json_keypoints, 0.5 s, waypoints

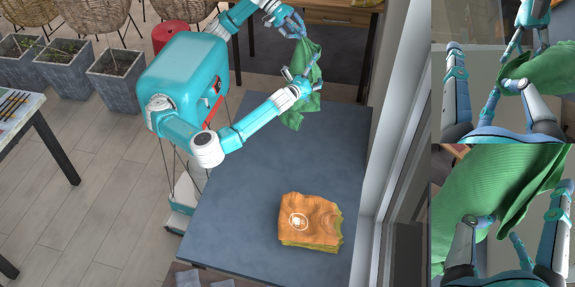R 537 25 403, 27 94 -21, 96 -27 0, 36, tips 0 -25 123, 95 0 110, 0 24 123, -93 0 111. L 476 69 543, 80 -23 -56, -55 -64 -53, 0, tips 0 5 121, 85 0 118, 0 -7 125, -77 0 122. Base. Camera 791 -1125 1369, -35 57 -74, 91 41 -12
{"right": {"points": [504.9, -88.2, 427.7, 510.3, 32.3, 403.0, 563.9, 17.0, 403.0], "thumb": [0.0, -24.7, 122.9], "index": [94.7, 0.0, 110.0], "middle": [0.0, 24.4, 123.2], "ring": [-93.2, 0.0, 111.2]}, "left": {"points": [380.7, 96.3, 609.9, 470.9, 62.2, 537.8, 482.0, 75.1, 548.3], "thumb": [0.0, 4.8, 121.1], "index": [84.6, 0.0, 117.8], "middle": [0.0, -6.9, 125.4], "ring": [-76.5, 0.0, 121.8]}, "base": [0.0, 0.0, 0.000]}

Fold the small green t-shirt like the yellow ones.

{"right": {"points": [505.3, -84.3, 426.1, 510.9, 36.3, 401.5, 564.3, 21.0, 401.5], "thumb": [0.0, -24.9, 123.4], "index": [95.8, 0.0, 108.6], "middle": [0.0, 24.3, 123.4], "ring": [-96.4, 0.0, 108.2]}, "left": {"points": [380.5, 96.2, 610.1, 470.7, 62.1, 538.0, 481.8, 75.0, 548.5], "thumb": [0.0, -22.0, 97.6], "index": [85.1, 0.0, 117.4], "middle": [0.0, 35.9, 76.9], "ring": [-76.2, 0.0, 122.0]}, "base": [0.0, 0.0, -0.001]}
